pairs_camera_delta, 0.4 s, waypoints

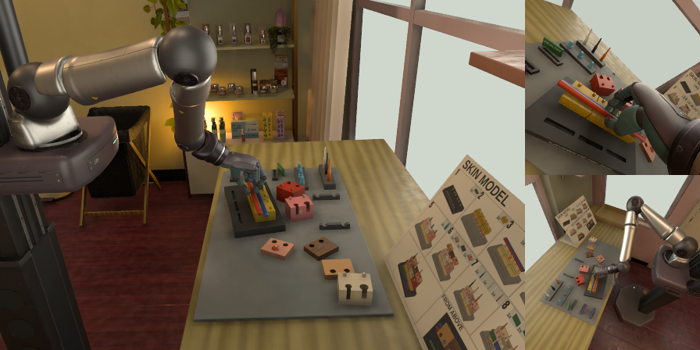R -29 38 1157, 24 86 45, 95 -31 8, 7, tips 15 34 124, 24 56 125, 6 56 125, -10 42 56, -22 42 51. Base. Camera 615, -4 -90 -43

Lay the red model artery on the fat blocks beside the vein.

position x=+0 y=+4 z=+3 rotation rx=-0.3 ry=-0.8 rz=-0.6 grip=+5 thumb thumb_x=+0 thumb_y=-4 thumb_z=+0 index index_x=+0 index_y=+4 index_z=+0 middle middle_x=+0 middle_y=+3 middle_z=+0 ring ring_x=+0 ring_y=-1 ring_z=+0 little little_x=+1 little_y=-1 little_z=+1 | base forward=+0 left=+0 turn_left=+0.0
